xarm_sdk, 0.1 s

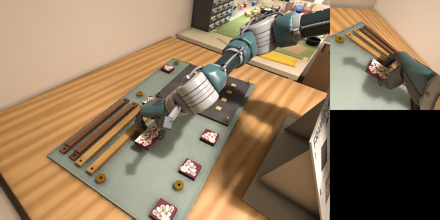R 573 4 57, 7 -2 -100, 98 -21 7, 43, tips 15 18 124, 24 76 126, 7 76 126, -10 41 57, -21 41 52. Base. Camera 407 396 522, 23 -71 -66, -94 -34 3
arm.set_servo_cartesian([572.6, 4.1, 56.6, 176.2, 0.1, 77.9])
arm.set_gripper_position(385)
arm.move_thumb(15.1, 17.8, 124.4)
arm.move_index(23.8, 76.3, 125.5)
arm.move_middle(6.7, 76.4, 125.5)
arm.move_ring(-9.6, 41.0, 57.0)
arm.move_little(-21.4, 40.7, 51.9)
base.move(0.0, 0.0, 0.0)

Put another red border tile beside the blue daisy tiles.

arm.set_servo_cartesian([552.8, -28.5, 77.8, 176.3, 0.1, 77.9])
arm.set_gripper_position(257)
arm.move_thumb(16.0, 30.0, 122.5)
arm.move_index(23.6, 69.2, 124.7)
arm.move_middle(6.5, 70.2, 124.3)
arm.move_ring(-10.1, 41.6, 56.4)
arm.move_little(-21.2, 41.2, 51.5)
